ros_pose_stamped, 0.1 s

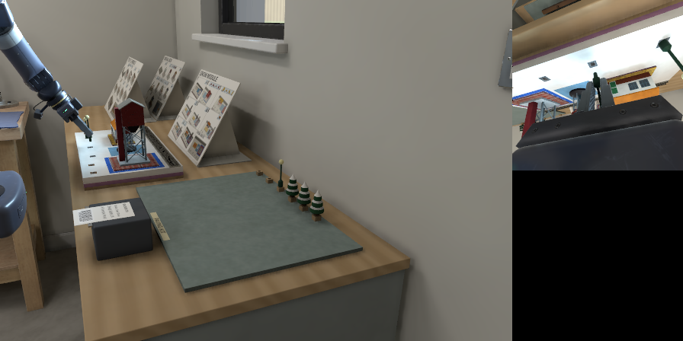R 360 390 91, 57 -1 -82, 1 100 0, 13. Base. Camera 303 -1121 452, 39 86 -33, 91 -40 1
pose: {position: {x: 0.3597, y: 0.3896, z: 0.0906}, orientation: {x: 0.003, y: 0.954, z: -0.003, w: 0.299}}
gripper: {position: 0.0128}
base: {forward: 0.0000, left: 0.0000, turn_left: 0.000}

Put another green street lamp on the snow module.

pose: {position: {x: 0.3577, y: 0.3908, z: 0.0810}, orientation: {x: 0.002, y: 0.955, z: -0.002, w: 0.297}}
gripper: {position: 0.0088}
